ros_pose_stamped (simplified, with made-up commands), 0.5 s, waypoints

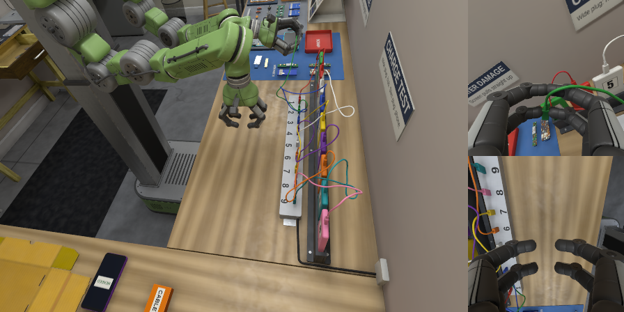R 569 -302 187, -1 0 -100, -100 0 1, 24, tips 19 -20 131, 18 20 131, -18 19 130, -18 -20 131. L 719 50 246, 96 5 -27, -11 -84 -54, 0, tips 19 6 129, 18 -3 129, -18 -12 130, -18 11 130. Base. Camera 720 -849 756, -22 58 -78, 97 18 -14
right_pose: {position: {x: 0.5693, y: -0.3023, z: 0.1872}, orientation: {x: 0.707, y: -0.707, z: -0.007, w: 0.003}}
right_gripper: {position: 0.0238}
right_thumb: {thumb_x: 0.0186, thumb_y: -0.0199, thumb_z: 0.1307}
right_index: {index_x: 0.0184, index_y: 0.0199, index_z: 0.1307}
right_middle: {middle_x: -0.0184, middle_y: 0.0194, middle_z: 0.1302}
right_ring: {ring_x: -0.0184, ring_y: -0.0198, ring_z: 0.1307}
left_pose: {position: {x: 0.7188, y: 0.0498, z: 0.2459}, orientation: {x: -0.766, y: 0.213, z: -0.575, w: 0.191}}
left_gripper: {position: 0.0000}
left_thumb: {thumb_x: 0.0189, thumb_y: 0.0060, thumb_z: 0.1293}
left_index: {index_x: 0.0184, index_y: -0.0033, index_z: 0.1294}
left_middle: {middle_x: -0.0184, middle_y: -0.0117, middle_z: 0.1299}
left_ring: {ring_x: -0.0184, ring_y: 0.0114, ring_z: 0.1300}
base: {forward: 0.0000, left: 0.0000, turn_left: 0.000}

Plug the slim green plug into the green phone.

right_pose: {position: {x: 0.5231, y: -0.3924, z: 0.1592}, orientation: {x: 0.707, y: -0.707, z: -0.001, w: 0.003}}
right_gripper: {position: 0.0245}
right_thumb: {thumb_x: 0.0186, thumb_y: -0.0206, thumb_z: 0.1307}
right_index: {index_x: 0.0184, index_y: 0.0203, index_z: 0.1311}
right_middle: {middle_x: -0.0184, middle_y: 0.0195, middle_z: 0.1301}
right_ring: {ring_x: -0.0184, ring_y: -0.0199, ring_z: 0.1307}
left_pose: {position: {x: 0.8103, y: 0.0771, z: 0.2409}, orientation: {x: -0.796, y: 0.047, z: -0.602, w: 0.038}}
left_thumb: {thumb_x: 0.0186, thumb_y: -0.0140, thumb_z: 0.1126}
left_index: {index_x: 0.0184, index_y: 0.0267, index_z: 0.1006}
left_middle: {middle_x: -0.0184, middle_y: 0.0195, middle_z: 0.1029}
left_ring: {ring_x: -0.0184, ring_y: -0.0203, ring_z: 0.1029}
base: {forward: 0.0000, left: -0.0004, turn_left: 0.000}
